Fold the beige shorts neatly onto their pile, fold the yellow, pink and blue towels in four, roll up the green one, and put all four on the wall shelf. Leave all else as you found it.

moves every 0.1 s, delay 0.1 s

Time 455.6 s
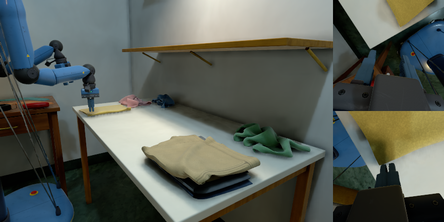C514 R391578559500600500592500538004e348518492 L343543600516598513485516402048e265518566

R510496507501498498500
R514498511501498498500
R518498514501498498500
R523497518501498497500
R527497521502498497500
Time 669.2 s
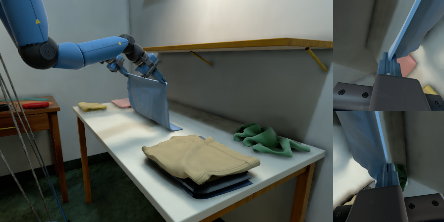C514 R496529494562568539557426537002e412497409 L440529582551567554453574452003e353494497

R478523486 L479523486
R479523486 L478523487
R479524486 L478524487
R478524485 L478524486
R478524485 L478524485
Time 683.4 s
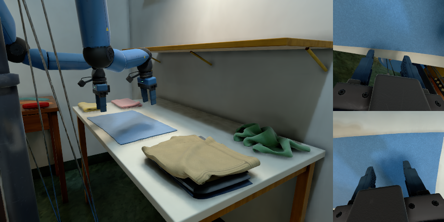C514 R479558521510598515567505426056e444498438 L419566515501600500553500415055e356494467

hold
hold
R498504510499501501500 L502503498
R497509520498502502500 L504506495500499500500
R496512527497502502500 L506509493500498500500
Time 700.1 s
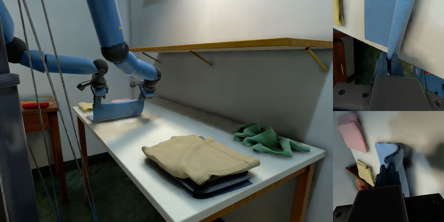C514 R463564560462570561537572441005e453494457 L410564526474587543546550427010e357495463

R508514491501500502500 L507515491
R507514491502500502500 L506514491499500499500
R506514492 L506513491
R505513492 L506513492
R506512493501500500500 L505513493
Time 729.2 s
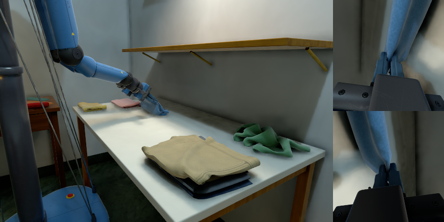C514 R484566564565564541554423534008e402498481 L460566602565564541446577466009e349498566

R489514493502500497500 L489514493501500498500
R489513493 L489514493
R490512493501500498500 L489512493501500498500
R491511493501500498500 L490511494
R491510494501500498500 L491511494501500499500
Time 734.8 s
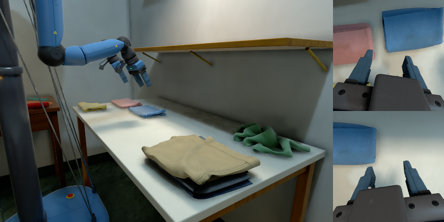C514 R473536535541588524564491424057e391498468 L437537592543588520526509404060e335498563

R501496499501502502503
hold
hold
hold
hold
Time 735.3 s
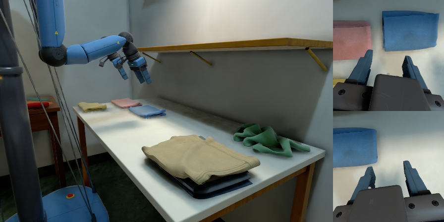C514 R474534534538589525560497420057e392498469 L437534593542589517531504405060e336498563

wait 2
B500499500
B500495500
B500488500
B500482500
B500476500
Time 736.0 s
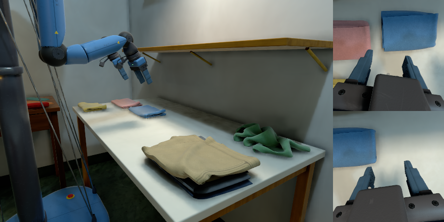C514 R475533533538589524560496420060e393498467 L438534591542589517531503405060e337498561

B500471500
B500466500
B500461500
B500456500
R500500499 B500453500
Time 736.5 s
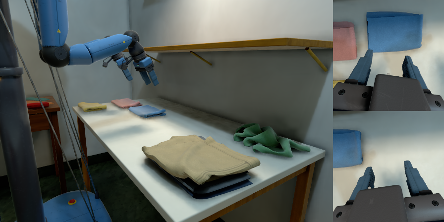C514 R484534518538589524560496420060e402498453 L447534577542589517531504405060e346498547

B499450500
B499446500
B500443500
B500442499
B500442499
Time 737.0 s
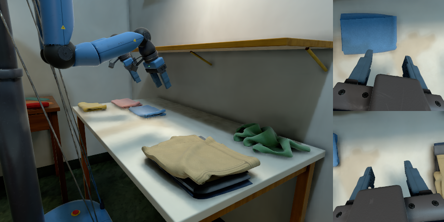C514 R499534494538589525560496420060e417498429 L462534552542589517531504405060e362498523

B500441500
B500441500
B499442500
B500443500
B500445500
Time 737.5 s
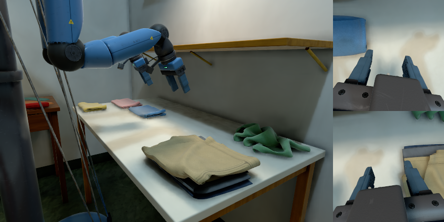C514 R517534466538589525560496420060e435498401 L480534525542589517531504405060e379498496

B500448500
B499452500
B500456500
B500460500
B500464500
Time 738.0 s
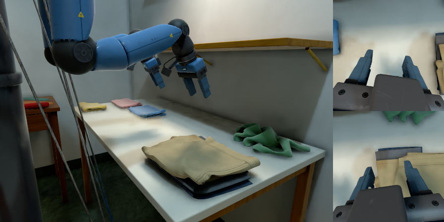C514 R532534442538589525560497420060e449498378 L495534501542589517531504405060e394498472

B500469500
B500475500
B500481500
B500487500
B500493500
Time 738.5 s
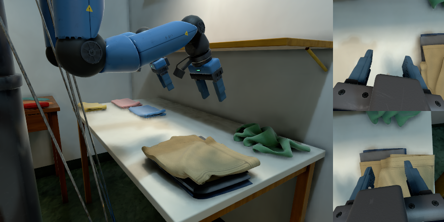C514 R540534429538589525560497420060e458498364 L503534488542589517531504405060e402498459

hold
hold
hold
hold
hold
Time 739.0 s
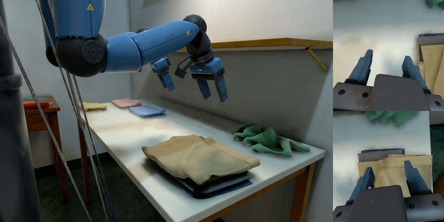C514 R541534428538589524560496420060e459498363 L504534487542589517531504405060e403498457

R509504501500502500497
R518508504501504500500
R524511506501505500500
R528513507500505500500
R531515508500506501496
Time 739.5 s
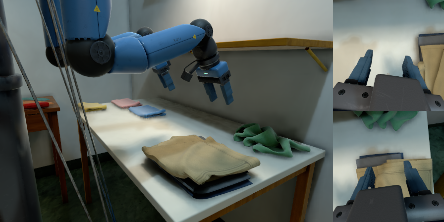C514 R548537429539589523556497417057e463498366 L504534487542589517531504405060e403498457

R533515508501506501493
R534515507501507500500
R533515507501507500497
R531514507501506500500
R529513506501506500500
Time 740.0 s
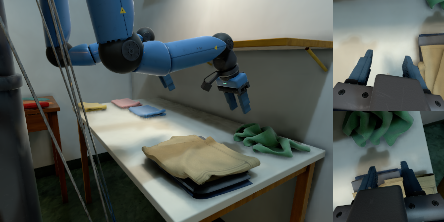C514 R566546434541589520545499411047e476497376 L504534487542589517531504405060e403498457

R524511505501505500500
R519509505501504500500
R511505503
hold
R500499499
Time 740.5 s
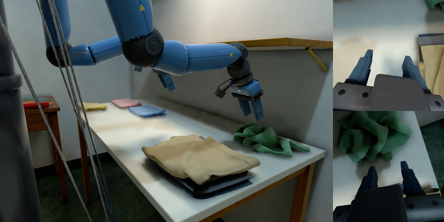C514 R578551436542589518538500408047e486494382 L504534487542589517531504405060e403498457

hold
R500500500
R500505500e500505500 L500505500e500505500
R500513500e500513500 L500513500e500513500
R500520500e500519500 L500520500e500519500
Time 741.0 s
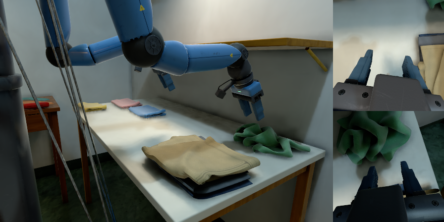C514 R578552436542589518538501408047e486495382 L504535487542589517531504405060e403499457

R500524500e500521501 L500524500e499521500
R500525500e500521501 L500525500e499521500
R500522500e500521500 L500522500e500521500
R500519500e500521500 L500519500e500521500
R500514500e500521500 L500514500e501521500
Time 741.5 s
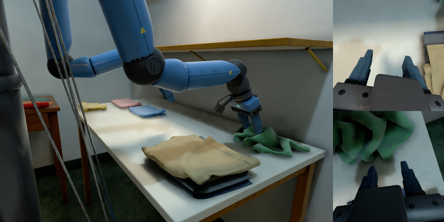C514 R578565436542589518538500408047e487506382 L504547487542589517531504405060e403510457

R499507500e499514500 L500507500e501514500
hold
hold
hold
hold
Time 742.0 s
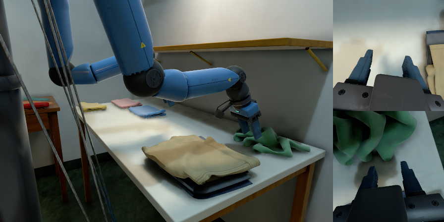C514 R578569436542589518538500408047e486512382 L504551487542589517531504405060e403516457

R505504502498500503500
R510508504497500505503
R512512505497500507500
R511515504496500509504
R510515504496500510500
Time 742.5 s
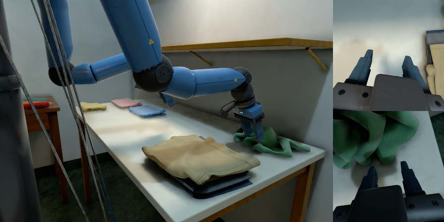C514 R581572438536592515538500408050e493509386 L504551487542589517531504405060e403516457

R508516503496500510500
R505517502496500508500
R504516501497500505500
R502515501498500504500
R501512500499500503500
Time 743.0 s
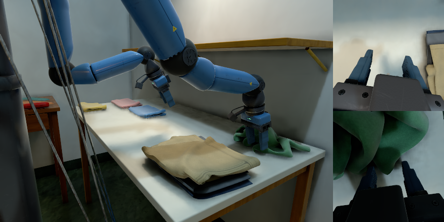C514 R585580439521597508538499408051e508499394 L504551487542589517531504405060e403516457

R500507500
R500502500
hold
hold
hold
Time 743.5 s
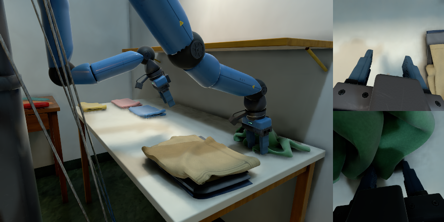C514 R586585439518598507538500408051e512496397 L504551487542589517531504405060e403516457

R500501500
hold
R500501500
R500501500
R500501500
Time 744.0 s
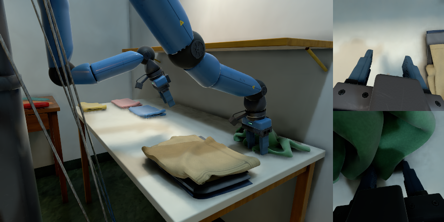C514 R586585439518598507538500408051e512496397 L504551487542589517531504405060e403516457

R501502500
R501502500
R500502500500500500492
R500501500
hold
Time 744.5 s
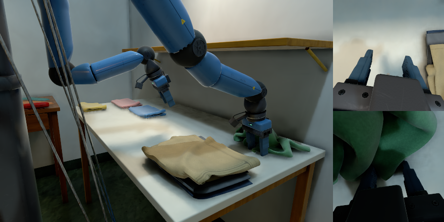C514 R586586439518598507538500408051e513495397 L504551487542589517531504405060e403516457

hold
hold
R500501500
hold
R500502500
R500502500500501500490
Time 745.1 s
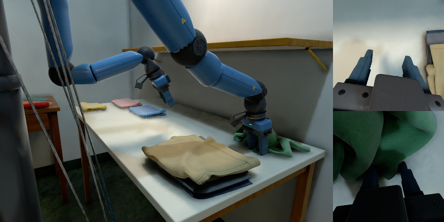C514 R586586439518598507538500408043e514494398 L504551487542589517531504405060e403516457

hold
hold
hold
hold
hold
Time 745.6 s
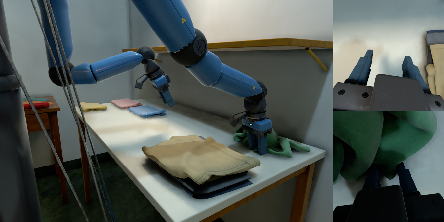C514 R586586440518598507538500407034e514494398 L504551487542589517531504405060e403516457

R501503499500500500490
R501503499500500500490
R500502498500500500492
hold
R500503499
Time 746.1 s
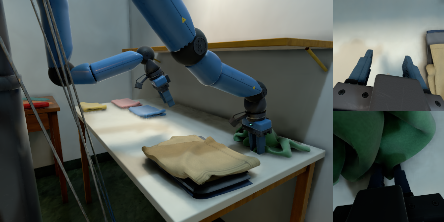C514 R586586440518598507538500407023e514494398 L504551487542589517531504405060e403516457

hold
R500503499500500500492
hold
hold
hold
R500502500
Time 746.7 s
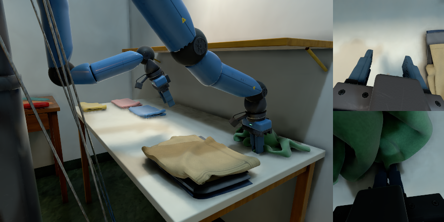C514 R586586439518598507538500407009e514494398 L504551487542589517531504405060e403516457

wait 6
R500503500
hold
R500502500
hold
hold
R500503500
hold
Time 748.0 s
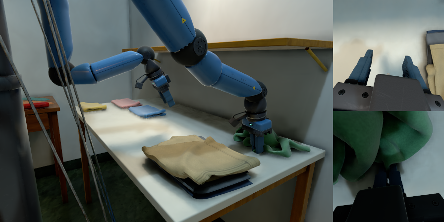C514 R586586439518598507538500407009e514494398 L504551487542589517531504405060e403516457

R500502500
hold
hold
R500503500
hold
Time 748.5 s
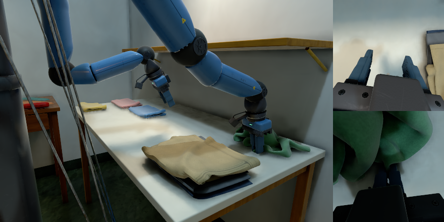C514 R586586439518598507538500407009e514494398 L504551487542589517531504405060e403516457

R500502500
hold
hold
R500503500
hold
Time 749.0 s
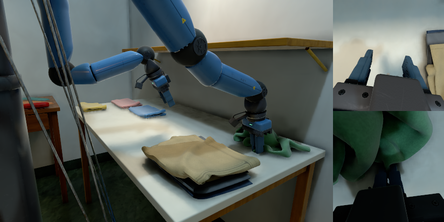C514 R586586439518598507538500407009e514494398 L504551487542589517531504405060e403516457

R500502500
hold
hold
R500503500
hold
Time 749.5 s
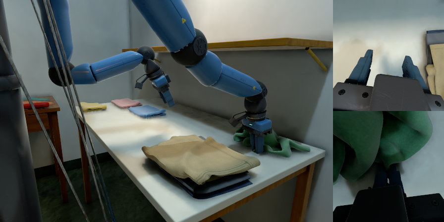C514 R586586439518598507538500407009e514494398 L504551487542589517531504405060e403516457

R500502500
hold
hold
R500503500
hold
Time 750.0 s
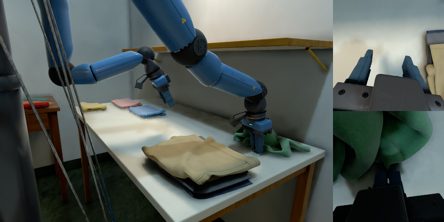C514 R586586439518598507538500407009e514494398 L504551487542589517531504405060e403516457

R500502500
hold
hold
hold
hold
hold
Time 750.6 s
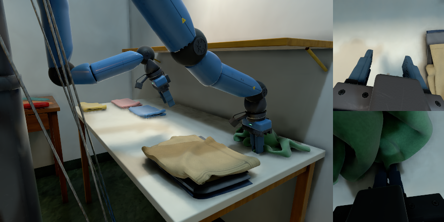C514 R586586439518598507538500407009e514494398 L504551487542589517531504405060e403516457

R500503500
hold
hold
R500502500
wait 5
R500503500
hold
hold
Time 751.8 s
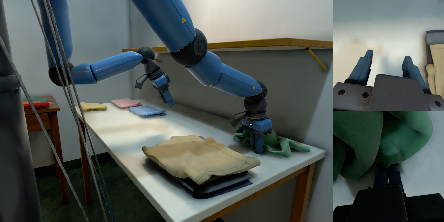C514 R586586439518598507538500407009e514494398 L504551487542589517531504405060e403516457

R500502500
hold
hold
hold
R499496500
R498492499501500498500
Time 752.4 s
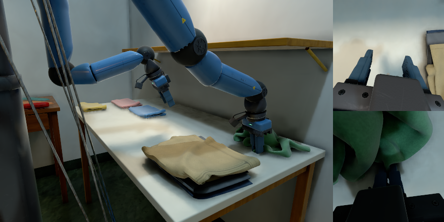C514 R586586439518598507538500407009e514494398 L504551487542589517531504405060e403516457

R497489499502500497500
R495486498502499498500
R495484499502499498500
R494484499502500497495
R494485501503500497500
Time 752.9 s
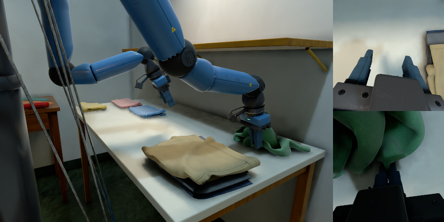C514 R584580439521597510538501408008e506501393 L504551487542589517531504405060e403516457

R494487502503500497500
R492488504504500497500
R490488507505499497500
R487489512505499498500
R485490516505500498500
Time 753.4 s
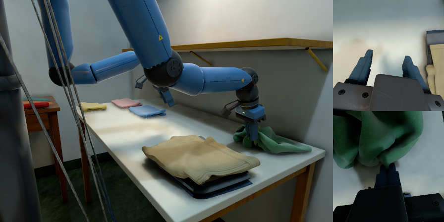C514 R580573440527595517539505408005e497507388 L504551487542589517531504405060e403516457

R484491518505500498500
R484492519505499498500
R485494519505499498500
R485495519504499498500
R486496518504500498500
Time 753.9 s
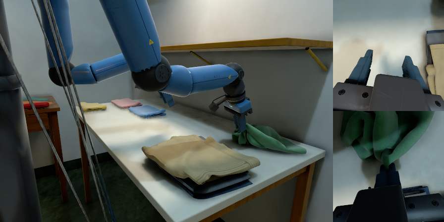C514 R571568450530592525540512409005e490510387 L504551487542589517531504405060e403516457

R488497515504500499500
R492498509
hold
hold
hold
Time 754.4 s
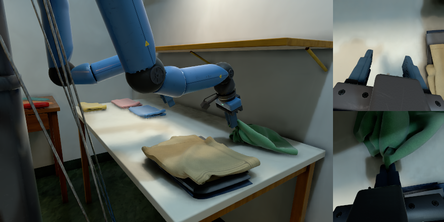C514 R566567457532590529541515410005e487510387 L504551487542589517531504405060e403516457

B500502500
B500508500
B500517500
R499499502500500499500 B500527500
R498499503 B500535500
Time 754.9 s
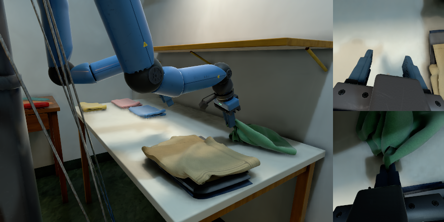C514 R564567460532590530541516410005e485510390 L502551490542589518531504405060e401516460

B500542499
B500547499
B500552499
B500556500
B500558500
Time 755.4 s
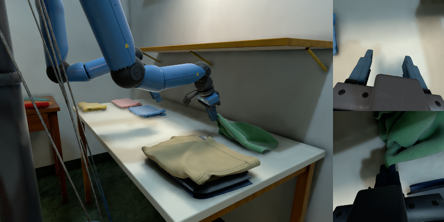C514 R550567482533590529540515410005e472511410 L488551512542589517531504405060e389516480

B500558499
B500557499
B500556500
B500552500
B500547499
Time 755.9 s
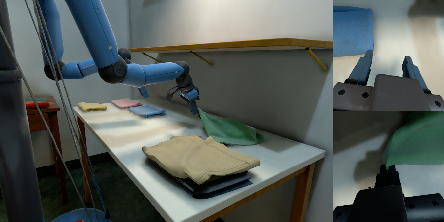C514 R533567508533590529540515410005e455511436 L471551539542589517531504405060e372516507

B500540499
B500533500
B500525500
B500517500
B500508500
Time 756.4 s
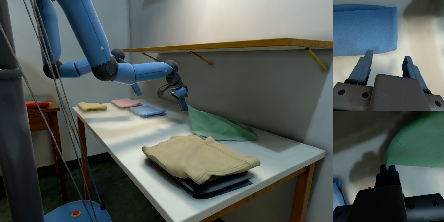C514 R523567524533590529540514410005e444511454 L461551555543589517530503405060e361516524

B496504500
B487507500
B477514500
B468520500
B462525500
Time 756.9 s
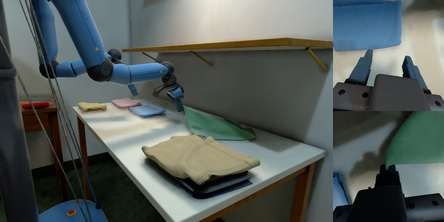C514 R516568524532590529540515410005e437511455 L454552554542589517530504405060e354516526

B458528500
B458527500
B460525499
B466521499
B474516500
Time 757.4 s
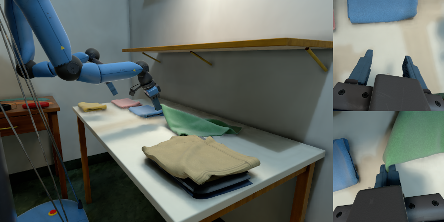C514 R490566525533590529540514410005e411511455 L428551555543589517530504405060e328516526

B483511500
hold
hold
hold
hold
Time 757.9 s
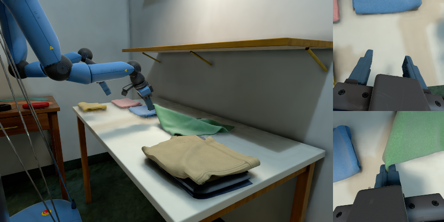C514 R481567525533590529540515410005e401511455 L419551555543589517530504405060e318516526

hold
hold
hold
hold
hold
